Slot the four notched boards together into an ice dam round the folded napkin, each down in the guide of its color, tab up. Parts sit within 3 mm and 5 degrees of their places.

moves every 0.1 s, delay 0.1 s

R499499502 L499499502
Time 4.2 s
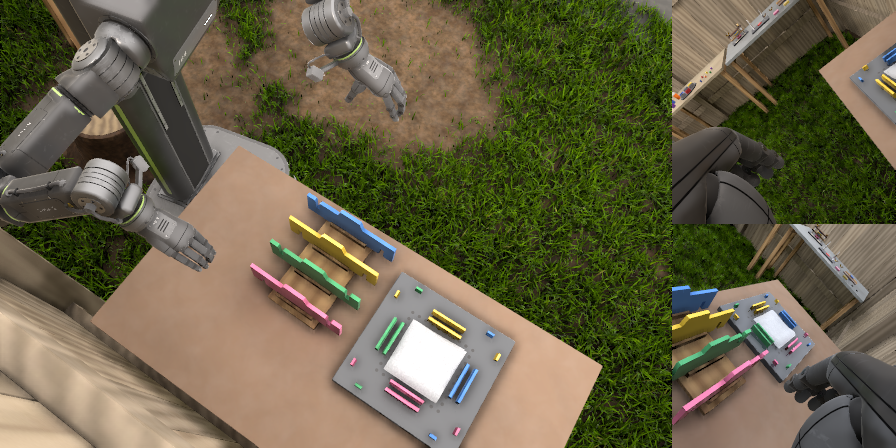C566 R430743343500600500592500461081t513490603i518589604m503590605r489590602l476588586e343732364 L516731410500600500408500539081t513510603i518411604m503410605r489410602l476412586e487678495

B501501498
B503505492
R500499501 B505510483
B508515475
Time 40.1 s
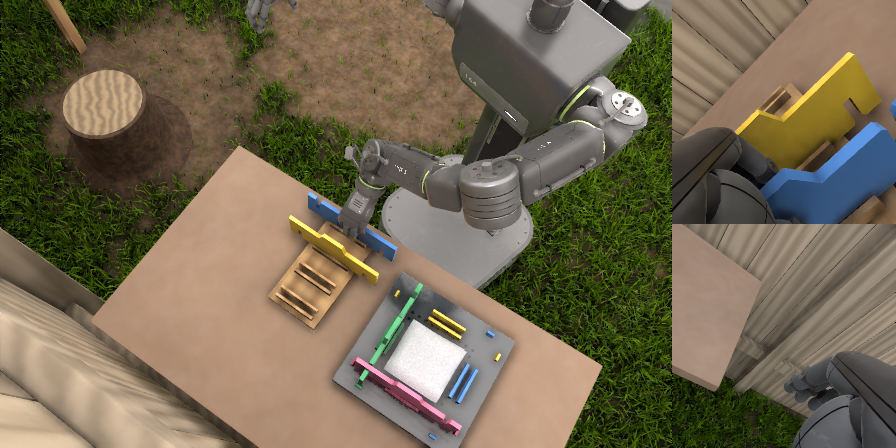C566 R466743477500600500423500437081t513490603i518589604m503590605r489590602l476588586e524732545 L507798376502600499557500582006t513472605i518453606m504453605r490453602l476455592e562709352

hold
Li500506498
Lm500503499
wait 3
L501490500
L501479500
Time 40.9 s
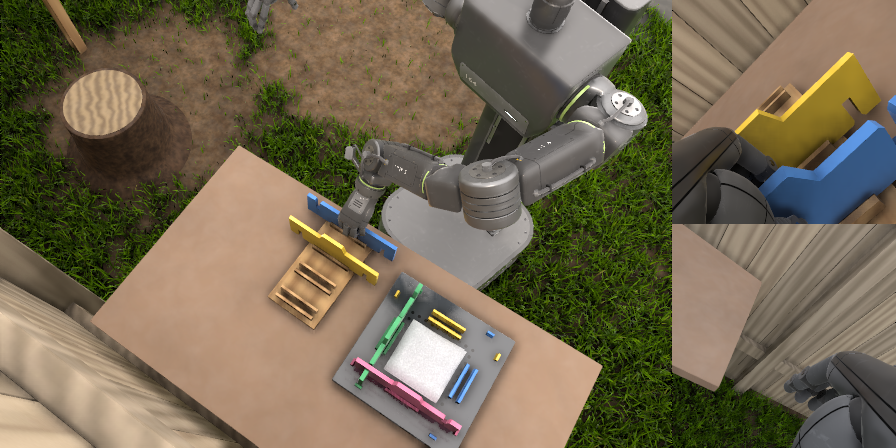C566 R466743477500600500423500437081t513490603i518589604m503590605r489590602l476588586e524732545 L507798377502600499557500582005t512471605i518454605m503453605r490453602l476455592e562709352

L501464499
L502451499e512468497
L505441495e519461493
L509437488500502500500e527459488
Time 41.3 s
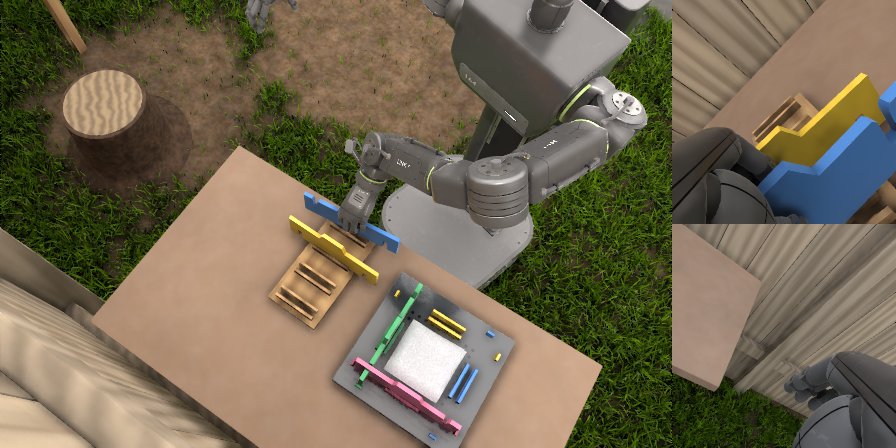C566 R466743477500600500423500437081t513490603i518589604m503590605r489590602l476588586e524732545 L507786376502600499557500582005t513470605i518453605m503453605r490453602l477456592e566700350

L514444476500508500500e537464478
L518455465500516500500
L522469458500521499500
L524480455501524499500
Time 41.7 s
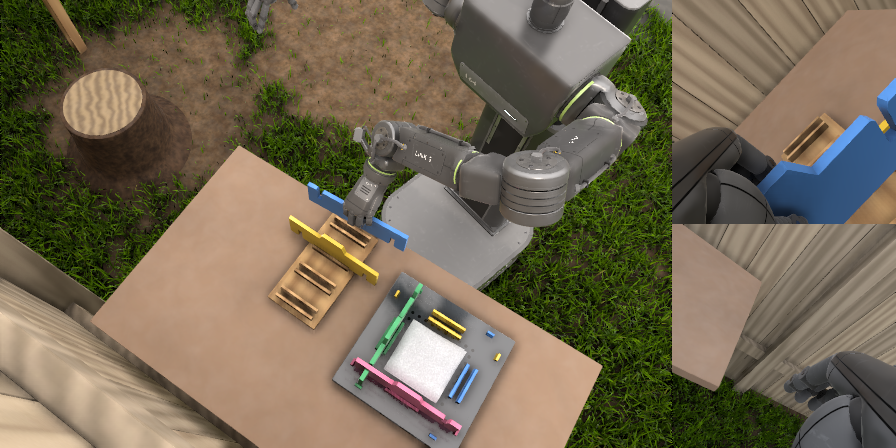C566 R466743477500600500423500437081t513490603i518589604m503590605r489590602l476588586e524732545 L511769368502600499565500576005t513470604i518453606m503453605r490453602l477456592e580689341

L525488454501524500500e558498464
L525494454500524500500
L526497455500524500500t500488496i499508497r500501500l499500500
L526498455500525499500e560520470
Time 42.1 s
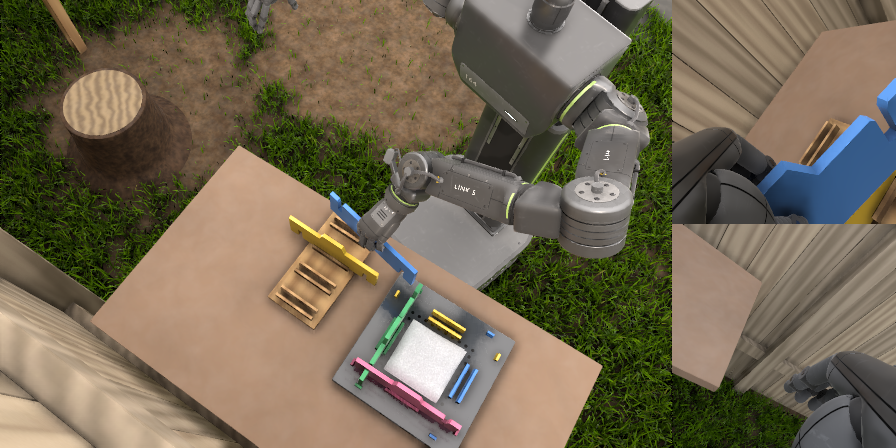C566 R466743476500600500423500437081t513490603i518589604m503590605r489590602l476588586e524732545 L518765353502600499583499555005t513470604i518453606m503453605r490454602l477456592e599690330

L527499455500525500500e560526473
L528499455500525500500e559530477
L529500455500525500500e555526484
L529499456500525500500e549526489
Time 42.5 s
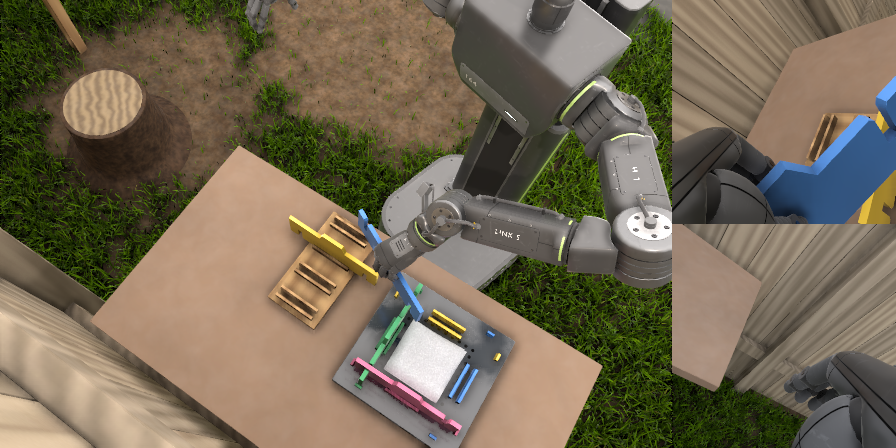C566 R466743476500600500423500437081t513490603i518589604m503590605r489590602l476588586e524732545 L527765339502600499595498530005t513470604i517453605m503453605r490454602l476456592e619698322

L530499457500525499500e546527492
L530499457500525500500t499488496l501501500
L531499457499525500500
L532499458499525500500
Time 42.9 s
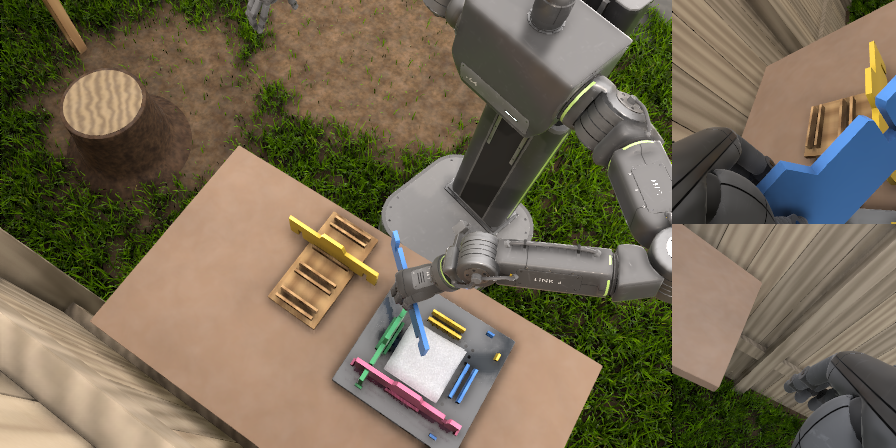C566 R466743477500600500423500437081t513490603i518589604m503590605r489590602l476588586e524732545 L536765325503600499600497503005t513470604i517453605m503453605r490454602l476456592e633707320

L532499459499525500500
L532499460500525500500
L533499460500525500500
L534500460499526499500
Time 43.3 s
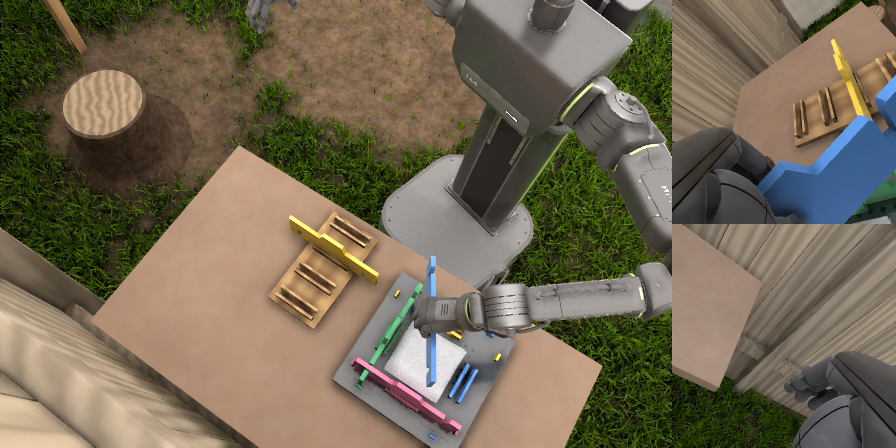C566 R466743476500600500423500437081t513490603i518589604m503590605r489590602l476588586e524732545 L546765311502600498597497476005t513470604i517453605m503453605r490454602l476457592e640713320

L535502461499526499500e502506500
L535505462499525500500e498505499
L534511464499524500500e493504498
L531518468499521500500e490506497
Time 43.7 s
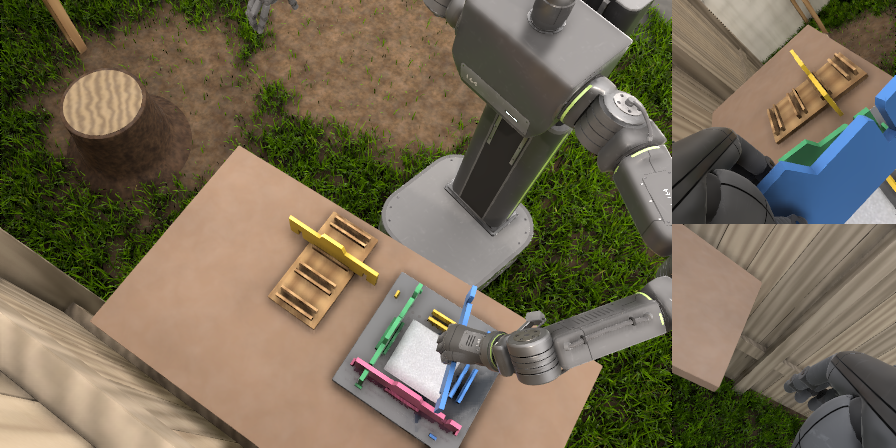C566 R466743476500600500423500437081t513490603i518589604m503590605r489590602l476588586e524732545 L558767298502600497586497450005t513470604i517453605m503453605r490454602l476457592e640715320

L523523476499516499500
L515525485
L508518493t498488496r500501500
hold
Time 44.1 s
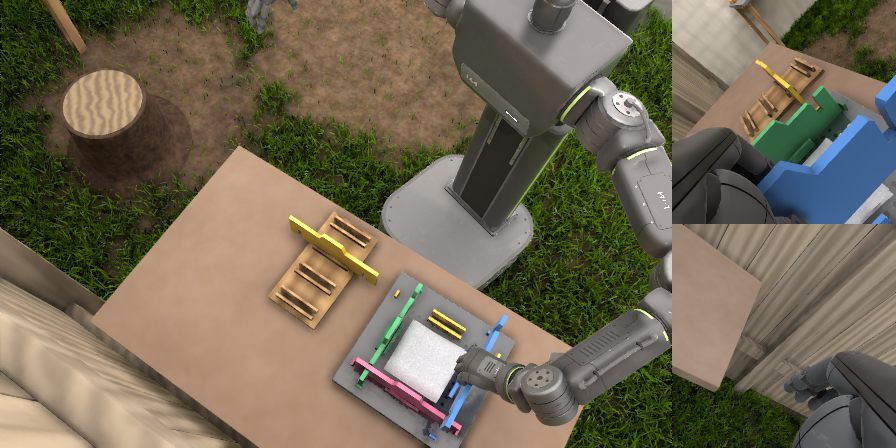C566 R466743476500600500423500437081t513490603i518589604m503590605r489590602l476588586e524732545 L565774291502600496577496436005t513470604i517453605m503453605r490454602l476457592e638717319

L502503500500501500500
hold
hold
hold
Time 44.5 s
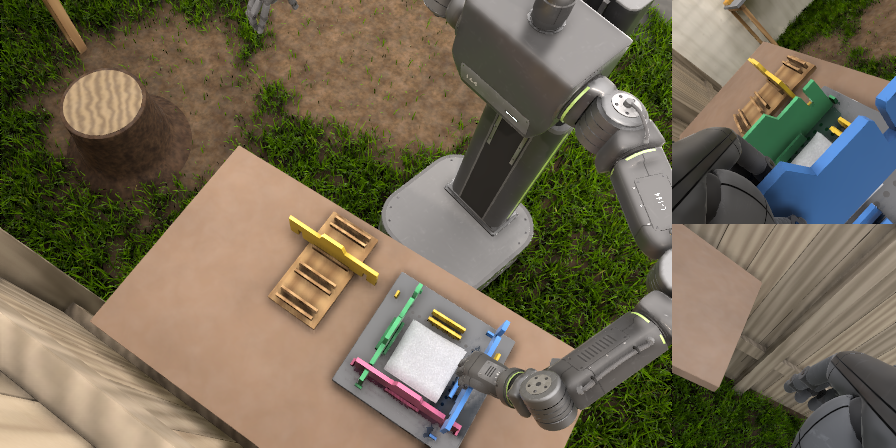C566 R466743476500600500423500437081t513490603i518589604m503590605r489590602l476588586e524732545 L565776290502600496576496435005t512470605i517453605m503453605r490454602l476457592e637718319

L500500500501499501500
L500502500502499501500
L500509500502499501500
L501516501
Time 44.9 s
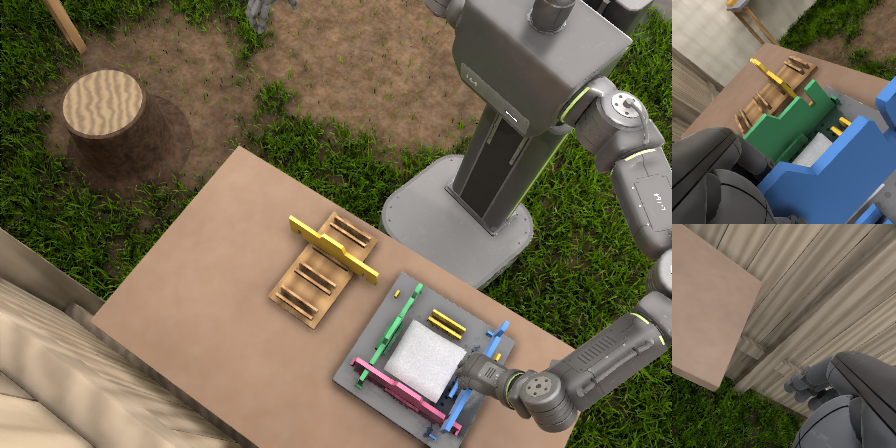C566 R466743476500600500423500437081t513490603i518589604m503590605r489590602l476588586e524732545 L565777290501600498577498436005t512470605i517453605m503453605r490454602l476457592e637718319

L501520501
L501520501
L501517501
L501512500
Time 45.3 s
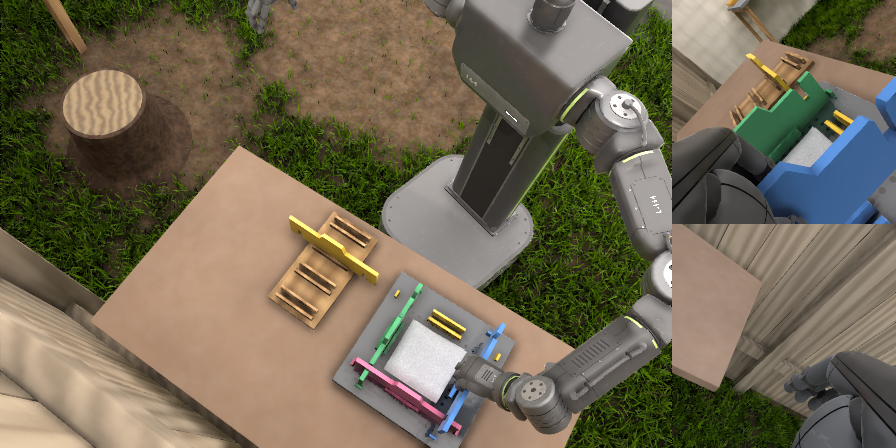C566 R466743476500600500423500437081t513490603i518589604m503590605r489590602l476588586e524732545 L565783290501600498577498436005t512470605i517453605m503453605r490454602l476457592e636721319

hold
hold
L501500501
Li500509497r500502499l499500500
hold
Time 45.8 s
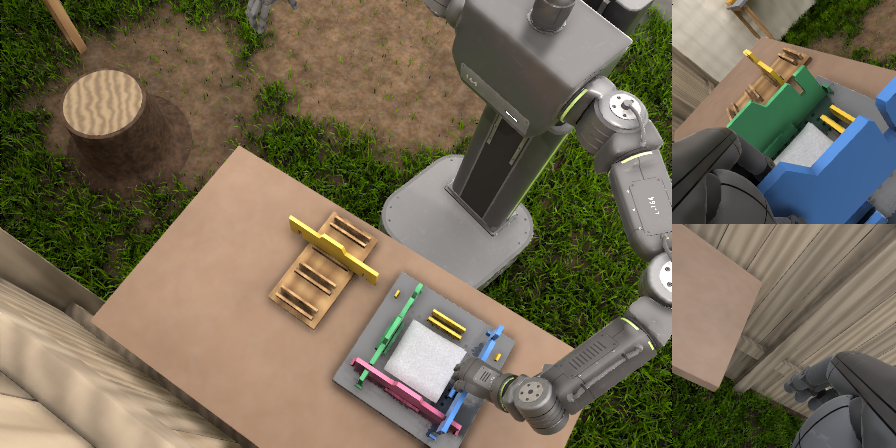C566 R466743476500600500423500437081t513490603i518589604m503590605r489590602l476588586e524732545 L565785290501600498577498436005t512470605i517453605m503453605r490454602l476457592e636722319

hold
L501501501500500501500
L501503501
L501507501
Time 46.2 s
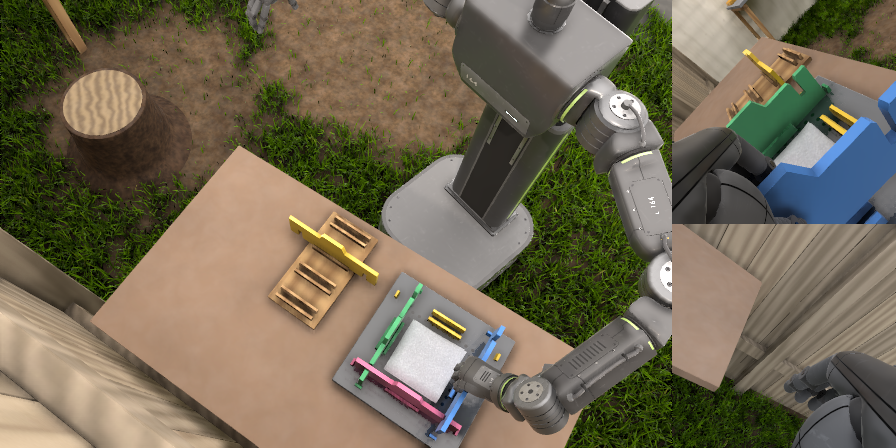C566 R466743476500600500423500437081t513490603i518589604m503590605r489590602l476588586e524732545 L565786290501600498577499436005t512471605i517453606m503454605r490455602l475456592e636722319

L501511501i500508497r500501500l501500500
L500515501
L500517501e494505499
L501517501e494505499
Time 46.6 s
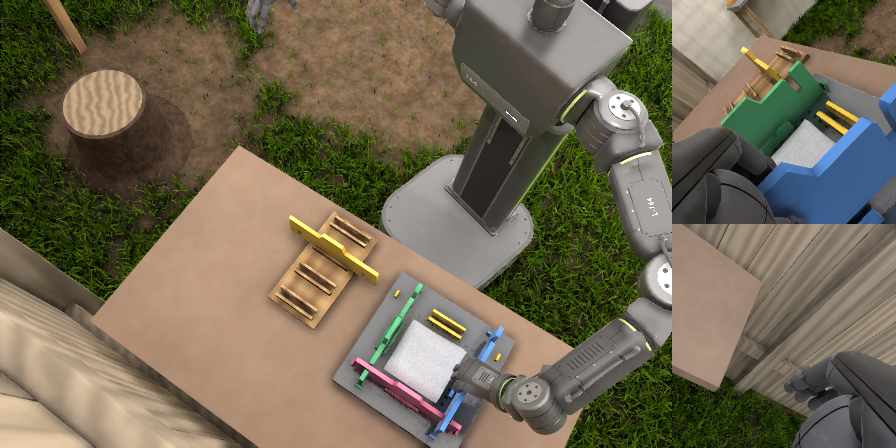C566 R466743476500600500423500437081t513490603i518589604m503590605r489590602l476588586e524732545 L565790290500600498577499436005t512471605i518453606m503454605r489455602l476456592e635724319

L501516500e492504498
L500516499
L500516498
hold
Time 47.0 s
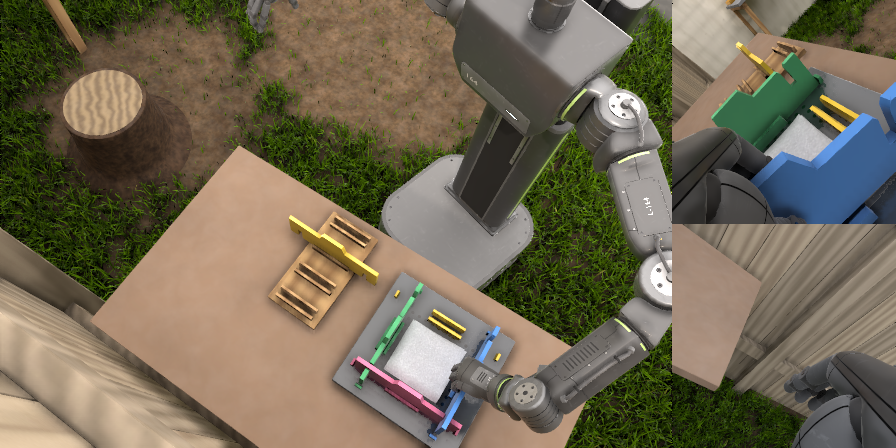C566 R466743477500600500423500437081t513490603i518589604m503590605r489590602l476588586e524732545 L565794291500600498577499436004t512470605i518453606m503454605r489455602l476456592e633725318

hold
hold
hold
hold
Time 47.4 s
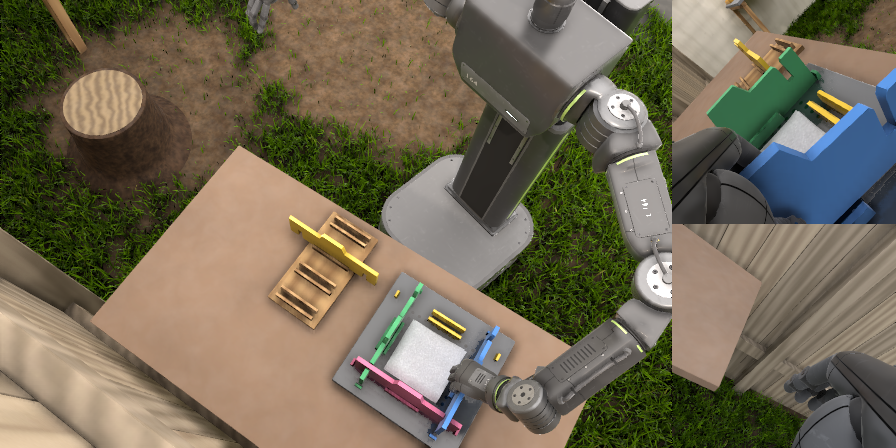C566 R466743477500600500423500437081t513490603i518589604m503590605r489590602l476588586e524732545 L565795290500600498577499436004t512470605i518453606m503454605r489455602l476456592e633725318

L501500499502500499500
L501496499504500498500
L501492498505500498500t500489497m500501500r500502499l501501500
L501488498506500498500
L501487499506501498500
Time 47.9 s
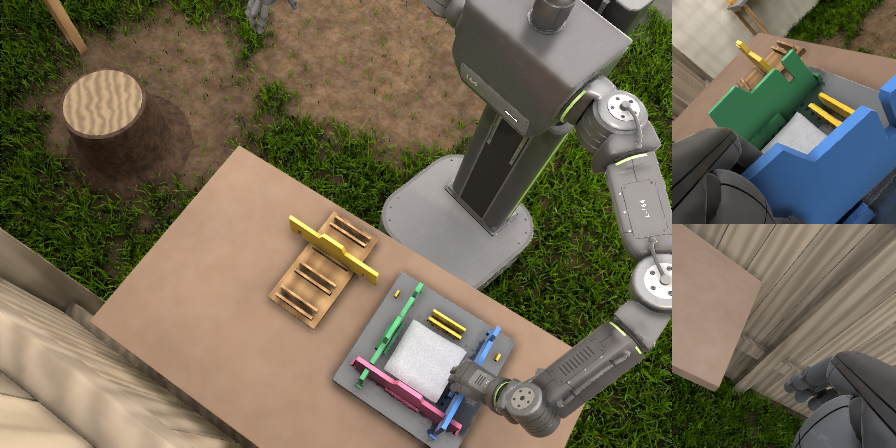C566 R466743476500600500423500437081t513490603i518589604m503590605r489590602l476588586e524732545 L565794290502600502577500436005t512471605i518453606m503453605r489455602l477456592e631725318

L501489499505501498500
hold
L500497500502500499500
hold
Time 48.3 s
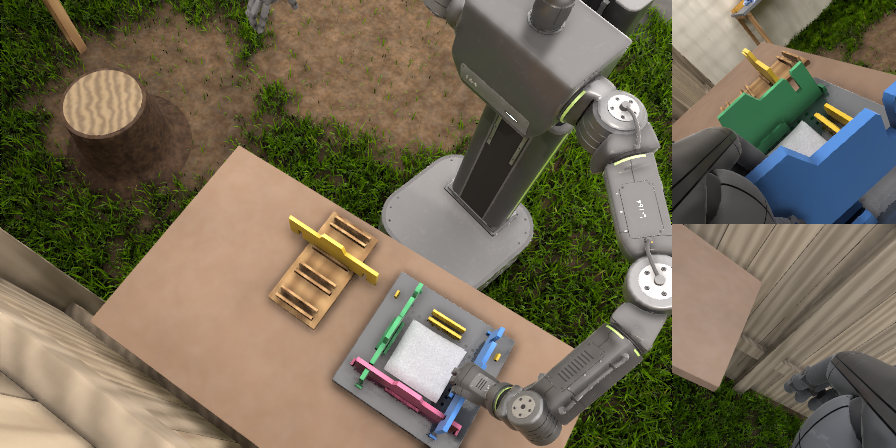C566 R466743476500600500423500437081t513490603i518589604m503590605r489590602l476588586e524732545 L565791289504600507576502435005t511471605i518453606m503453605r489455602l477457592e629725318

hold
Lt501488496i499508496l499500500
hold
L501499501499500498500
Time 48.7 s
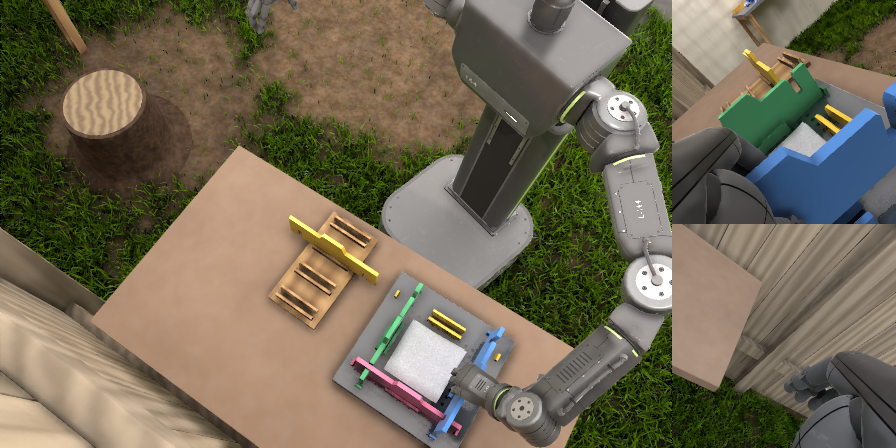C566 R466743476500600500423500437081t513490603i518589604m503590605r489590602l476588586e524732545 L565791289504600508576502436005t512471605i518453605m503453605r489455602l476457592e629725318

L500501501499499494500
L499504501498498493500
L500509501
L500512501499499497500
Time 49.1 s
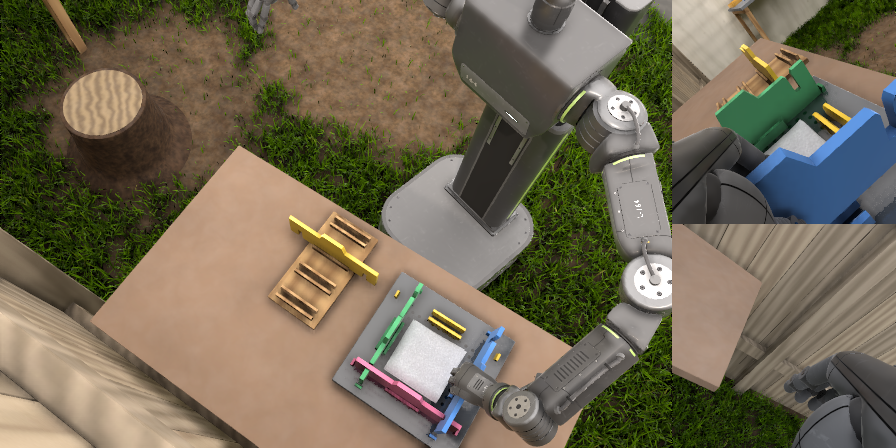C566 R466743476500600500423500437081t513490603i518589604m503590605r489590602l476588586e524732545 L565792290509599507577497437005t512471605i518453605m503453605r489455602l476457592e627725318

L501514501
L501514501
L501513501
L501511501
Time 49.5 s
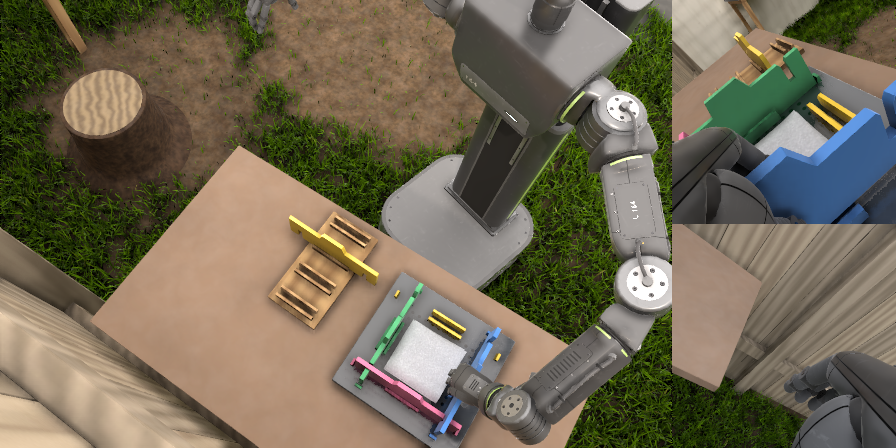C566 R466743476500600500423500437081t513490603i518589604m503590605r489590602l476588586e524732545 L565796290511599507577496437005t512471605i518453605m503453605r489455602l476457592e626727318

L501510500
L501507500
hold
hold
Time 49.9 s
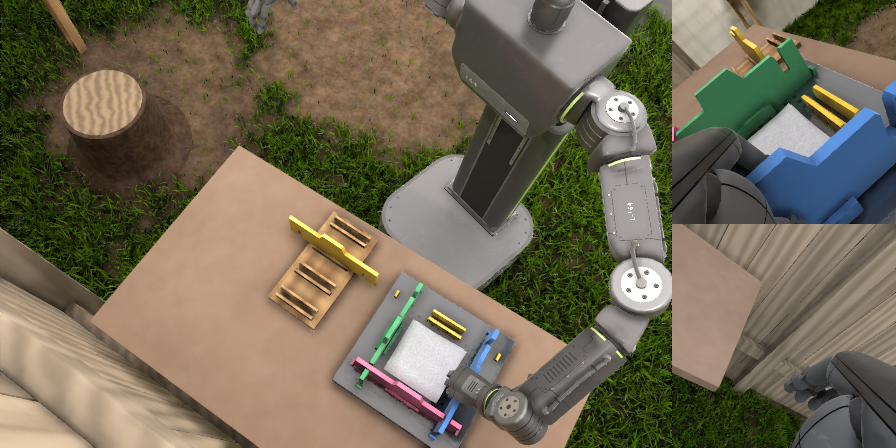C566 R466743476500600500423500437081t513490603i518589604m503590605r489590602l476588586e524732545 L565800290511599507577496437005t512471605i518453605m503453605r489455602l476457592e625728318

hold
Lt501491497i499506498l501500500
L500498501t500497499i500502499m500501500r500501500l501500500
Lt500501500i500499500m500499500r500499500l500499500
L501498500t500501500i500499500m500498500r500498500l499498500
L501498500t500501500i500498500m500498500r500498500l499497500
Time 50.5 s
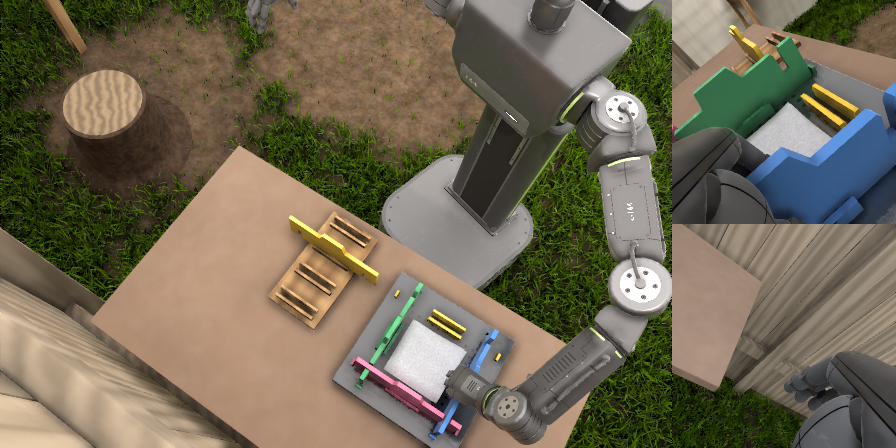C566 R466743476500600500423500437081t513490603i518589604m503590605r489590602l476588586e524732545 L565800290511599507577496437008t512473605i518452605m503452605r489454602l476456592e625728318

Lt500502500i500498500m500497500r500497500l500497500
Lt500505500i500494500m500494500r500493500l500494500
Lt501509500i500489500m500489500r500487500l500486500
L501496501t501513499i500485500m500487500r500483500l500481500
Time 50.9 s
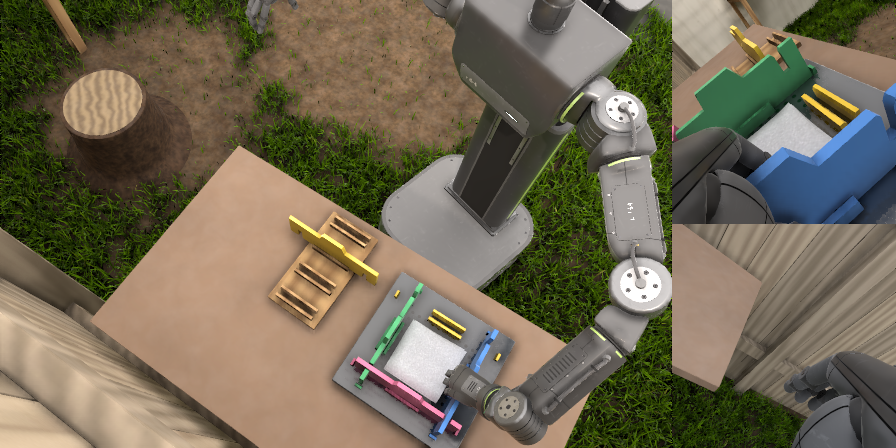C566 R466743476500600500423500437081t513490603i518589604m503590605r489590602l476588586e524732545 L565799290511599507578496437020t512477605i518445605m503446605r489446602l476448592e625728318

L501489501m500488500l500485500
L501477501t500507500r500493500l501491499e504486499
L500462502t500503500l501496499
L496453506500498500500i500499500
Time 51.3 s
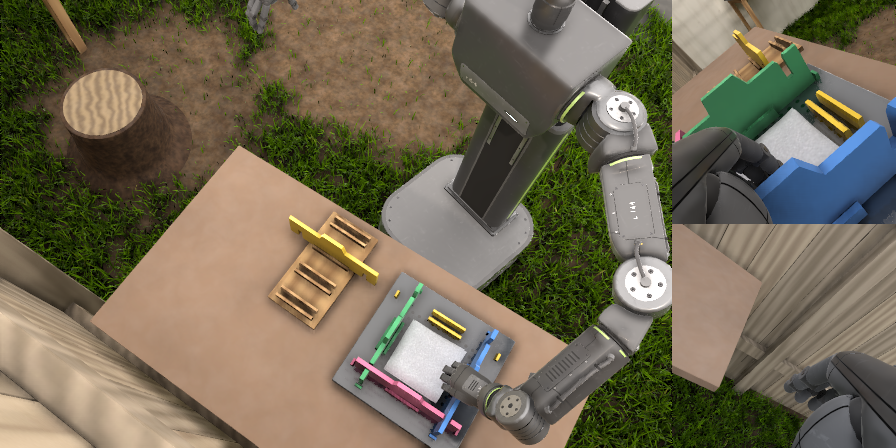C566 R466743476500600500423500437081t513490603i518589604m503590605r489590602l476588586e524732545 L565793290511599506577495437042t512488604i518434605m503434605r489434602l477432592e626725318

L488453516500494500500
L480460526500488501500
L475471533500483501500
L472481537500479502500e515486502
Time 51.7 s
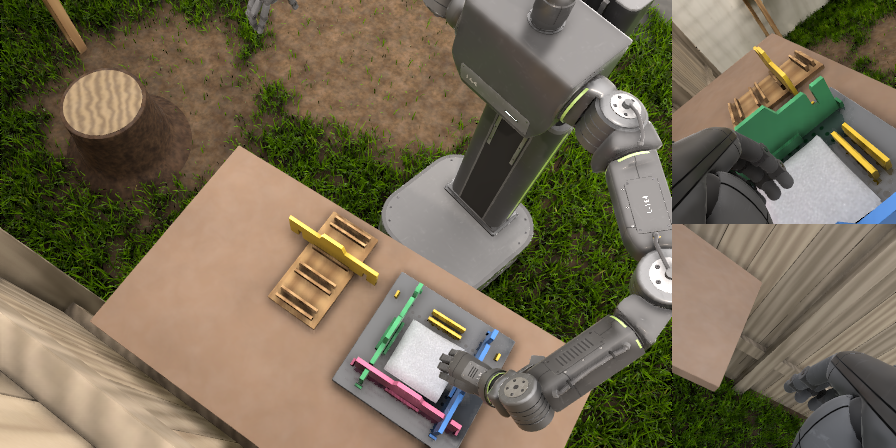C566 R466743476500600500423500437081t513490603i518589604m503590605r489590602l476588586e524732545 L559780296510599507584495446042t512488604i518434605m503434605r489434602l477431592e632718318

L471490538500477502500
L471495538499476502500
L470497538499475502500
L470498538499475502500
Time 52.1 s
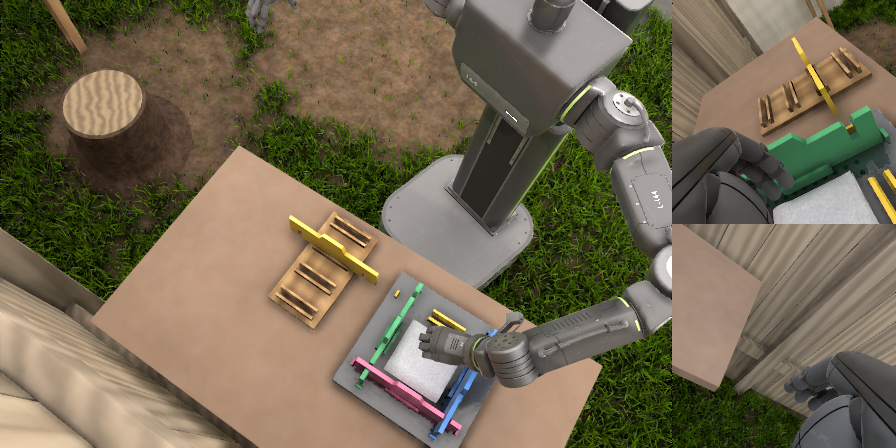C566 R466743476500600500423500437081t513490603i518589604m503590605r489590602l476588586e524732545 L549778308507599508595495470042t512488604i518434605m503434605r489434602l477431592e635714319

L469498538499475502500
L469499538499475502500e486489500
L469498538499475502500e481495499
L468498538499476502500e476497499
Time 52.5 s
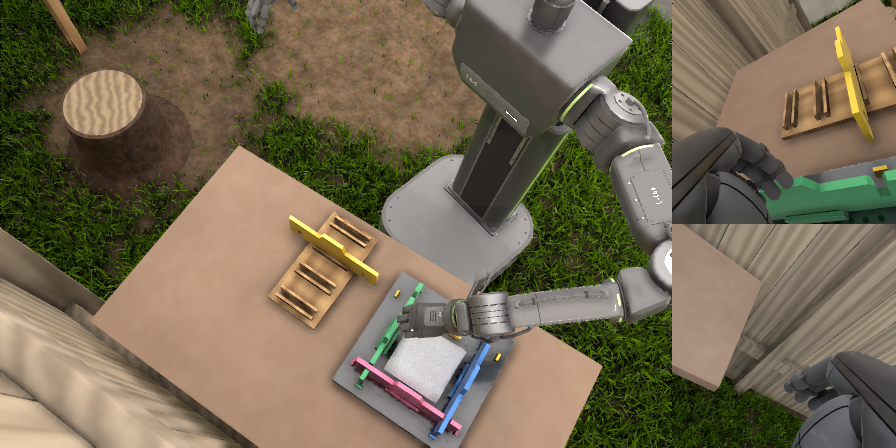C566 R466743476500600500423500437081t513490603i518589604m503590605r489590602l476588586e524732545 L539777320504600507600496497042t512488604i518434605m503434605r489434602l477431592e631711319

L468498538499476502500e468495500
L467498538498475502500
L466498538498475501500
L465498537498475502500
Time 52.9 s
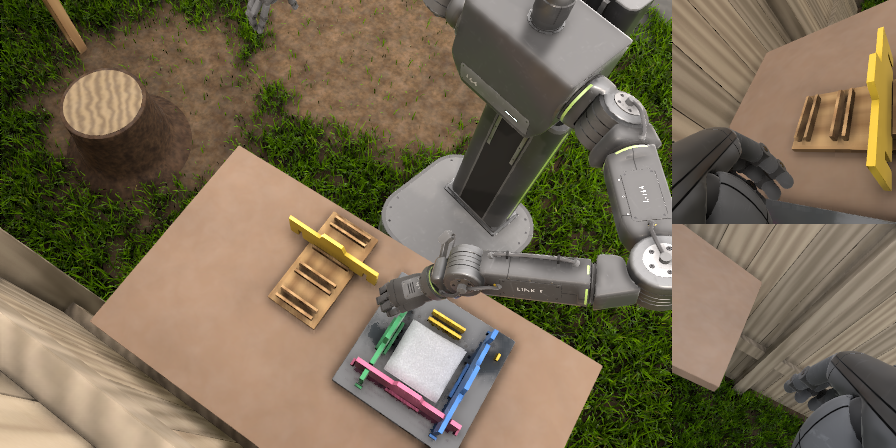C566 R466743476500600500423500437081t513490603i518589604m503590605r489590602l476588586e524732545 L528777332502600506597497524042t512488604i518434605m503434605r489434602l477431592e619709319

L465498537498475502500
L465498537498474502500e443498513
L465499537498474501500e438497519
L465500537498475500500e437498524
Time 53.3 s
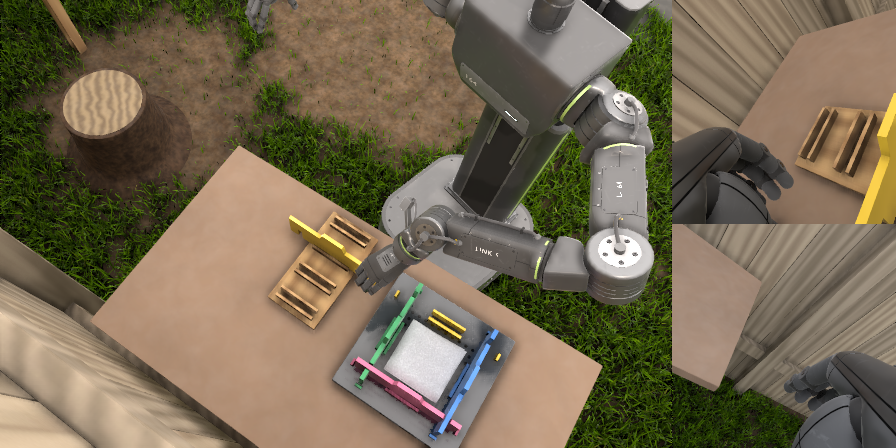C566 R466743476500600500423500437081t513490603i518589604m503590605r489590602l476588586e524732545 L516777344500600504586498550042t512488604i518434605m503434605r489434602l477431592e601708323

L464501537499475500500e435496531
L465502536499476500500e438497535
L467504535498477500500e441495540
L471507531498480500500e448495541
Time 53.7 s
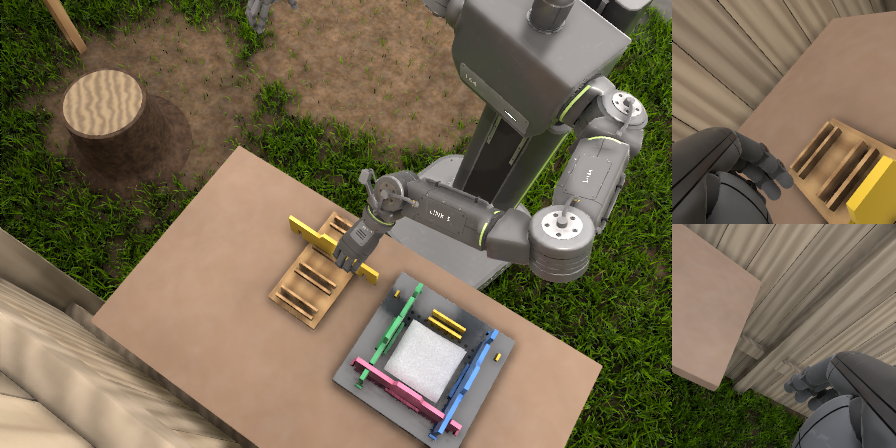C566 R466743477500600500423500437081t513490603i518589604m503590605r489590602l476588586e524732545 L504778355500600502569499572042t512488604i518434605m503434605r489434602l477431592e581707333

L477510524498485500500e459500535
L484510517499490500500e472504525
L492508509
L497504504500497501500
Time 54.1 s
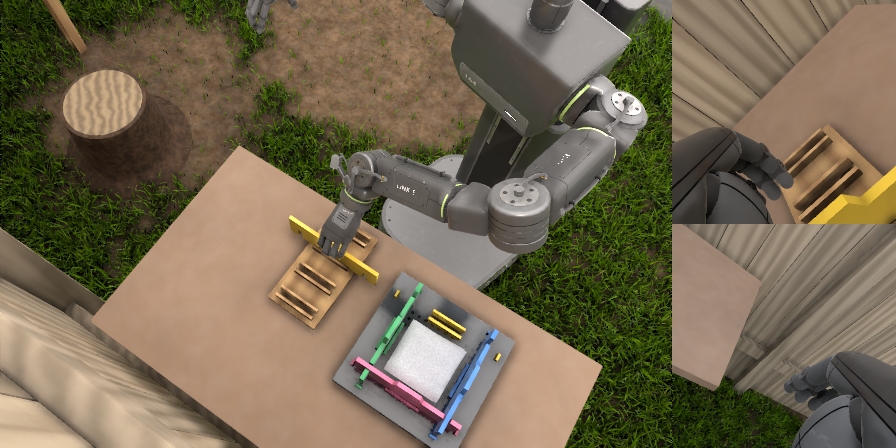C566 R466743477500600500423500437081t513490603i518589604m503590605r489590602l476588586e524732545 L497781362500600501559499581042t512488604i518434605m503434605r489434602l477431592e570707342

hold
hold
hold
L502506500t500498500i500501500m500502500r501502500l500502500
L502514499t500495500i500505500m500505500r501505500l500506500
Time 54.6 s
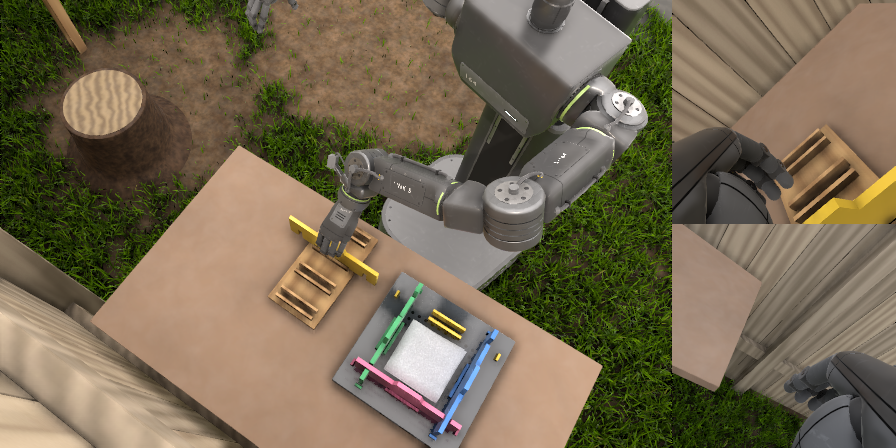C566 R466743477500600500423500437081t513490603i518589604m503590605r489590602l476588586e524732545 L497781362499600500558500582042t512488604i518434605m503434605r489434602l477431592e569708343

L502524499t500495500m500505500
L501531499t500495500i500505500m500505500r500505500l500505500
L501533499t500496500i500505500m500505500r500505500l500505500e493520504
L501530499t500496500i500504500m500505500r500505500l500505500e493517505
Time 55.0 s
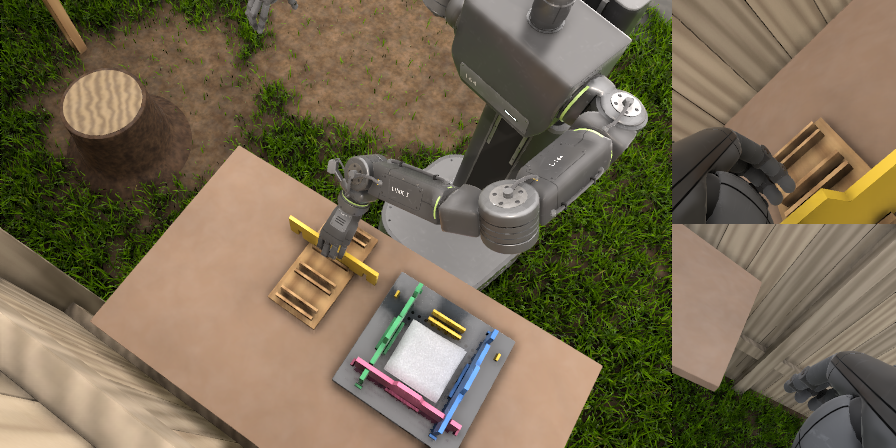C566 R466743477500600500423500437081t513490603i518589604m503590605r489590602l476588586e524732545 L497789362500600501558500582030t512482604i518439605m503440605r490440602l477438592e568713343

L502524500t500496500i500504500m500505500r500505500l500505500
L502517500t500496500i500504500m500505500r500505500l500505500
L502510500t500496500i500504500m500505500r500505500l500505500
Lt500496500i500505500m500505500r500505500l500505500
